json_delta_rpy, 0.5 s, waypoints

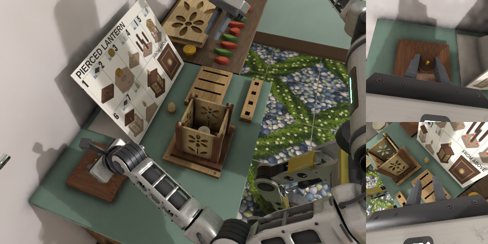R 460 -248 237, 34 56 -75, 86 -51 0, 26. L 675 192 60, 70 -13 -71, -19 -98 0, 33. Base. Camera 310 463 746, 20 -56 -80, -95 -31 -2

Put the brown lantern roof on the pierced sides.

{"right": {"position": {"x": 0.1, "y": 0.0, "z": 0.0}}, "left": {"position": {"x": -8.8, "y": -0.8, "z": 45.4}, "grip": 0.21}, "base": {"forward": -0.1, "left": 0.0, "turn_left": 0.0}}
